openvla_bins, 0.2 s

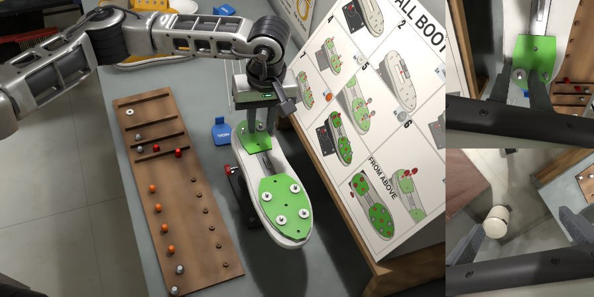R -147 245 464, 0 61 79, 9 -79 61, 110. L 74 -47 925, 0 61 79, -99 11 -8, 26. Base. Camera 873, 0 -61 -79

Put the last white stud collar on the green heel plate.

128 128 128 128 128 128 255 126 119 119 128 128 128 60 128 128 128
